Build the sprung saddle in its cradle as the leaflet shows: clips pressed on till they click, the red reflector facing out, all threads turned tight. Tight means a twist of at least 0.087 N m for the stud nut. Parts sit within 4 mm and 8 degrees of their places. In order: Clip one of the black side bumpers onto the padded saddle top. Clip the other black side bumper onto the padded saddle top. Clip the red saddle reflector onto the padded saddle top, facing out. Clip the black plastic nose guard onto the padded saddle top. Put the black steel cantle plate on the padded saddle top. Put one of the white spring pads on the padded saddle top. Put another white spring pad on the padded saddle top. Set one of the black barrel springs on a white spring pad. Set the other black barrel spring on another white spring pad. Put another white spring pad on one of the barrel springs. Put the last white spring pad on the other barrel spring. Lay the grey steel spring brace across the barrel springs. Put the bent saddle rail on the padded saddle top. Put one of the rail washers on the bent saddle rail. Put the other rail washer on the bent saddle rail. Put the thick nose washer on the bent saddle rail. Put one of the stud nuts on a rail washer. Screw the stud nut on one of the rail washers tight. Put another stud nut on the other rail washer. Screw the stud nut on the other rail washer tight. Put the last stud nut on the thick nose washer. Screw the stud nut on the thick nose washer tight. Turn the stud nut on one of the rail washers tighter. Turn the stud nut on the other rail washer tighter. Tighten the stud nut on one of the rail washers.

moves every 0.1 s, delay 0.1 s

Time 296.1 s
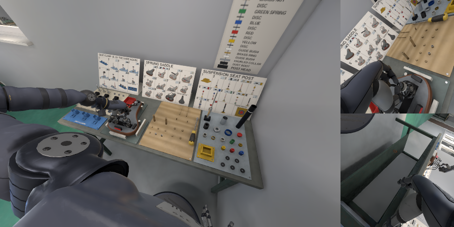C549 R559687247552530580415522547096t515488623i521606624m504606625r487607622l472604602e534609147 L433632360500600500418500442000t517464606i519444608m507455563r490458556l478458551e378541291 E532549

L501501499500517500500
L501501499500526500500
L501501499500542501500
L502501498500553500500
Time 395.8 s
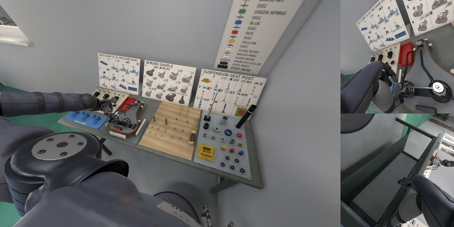C549 R559687247552530580415522548096t515488623i521606624m504606625r487607622l472604602e535609147 L411632366501600500540500408004t517467607i518439608m506456574r490460566l478460559e378542289 E532549

L500500499500441501500
L500501499500441500500
L501501499499442500500t500495500i500505500
L502501498499444500500
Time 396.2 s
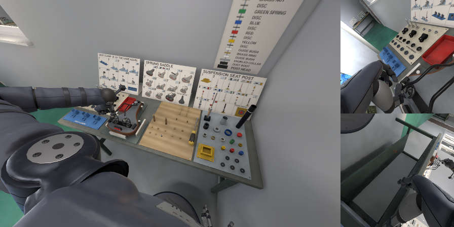C549 R559687247552530580415522547096t515488623i521606624m504606625r487607622l472604602e534609147 L411632366501600501592500461004t517467607i518439608m506457574r490460566l479461560e381549301 E532549

L502501498499451501500t501498500i501505500
L501501499499471501500t501502500i501505500
L500501500499496500500t501500499i501502499
L499501500499525499500t500498498i500504498m500500498r500500498l500500498
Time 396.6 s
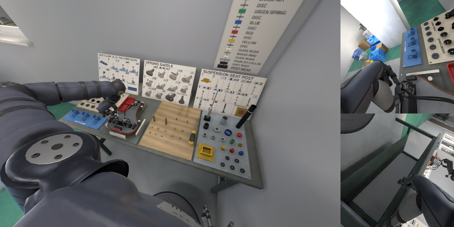C549 R559687247552530580415522547096t515488623i521606624m504606625r487607622l472604602e534609147 L411632365499600501599500513000t518465607i519444608m506457574r490460566l479461560e388555312 E532549

L500501501499547500500m500500497r500500497
L500501501500556500500t500495498i500505498l500500497
L500501501500558500500i501505498m500500497r500500497
L500501501500559500500t501494497m500500497r500500497l501499498e484477460
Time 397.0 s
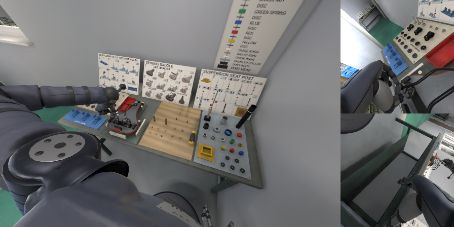C549 R559687247552530580415522548096t515488623i521606624m504606625r487607622l472604602e534609147 L411632366500600500582500442000t517466607i519445608m506456571r490460563l479461557e381547300 E532549

L500501501500560500500t501493497i501506497m500500497l501499498
L501501501500560500500t501492496m500500497r500500497l501499498
L500501501500553500500t502491496i502507496m500500497l500500498
L500501500500535500500
